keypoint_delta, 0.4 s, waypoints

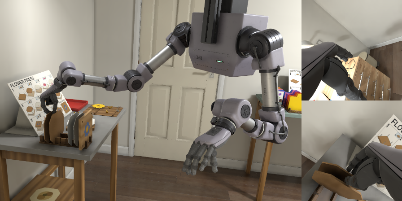R -454 452 1274, 11 99 -1, -98 11 14, 12, tips 14 33 125, 22 60 126, 5 60 125, -11 40 66, -27 38 59. L 182 426 762, -9 96 -28, 84 22 49, 96, tips 15 12 123, 26 -105 124, 5 -106 125, -16 -106 122, -40 -102 103. Base. Camera 606, 2 28 96, 100 -6 0

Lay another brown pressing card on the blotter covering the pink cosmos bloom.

R500500500489501502511498499t501508500i499491499m500494500r500500500l500500500 L500500500 B500500500
